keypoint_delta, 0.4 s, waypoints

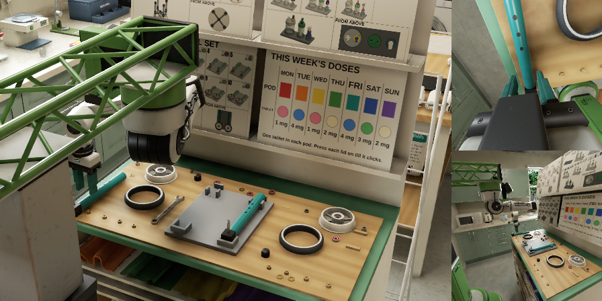R -420 989 1598, 0 100 0, 87 0 -49, 42. Base. Camera 1059, 0 47 88, 100 -1 0

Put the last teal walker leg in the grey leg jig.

R500541499498499498498499498 B500500500
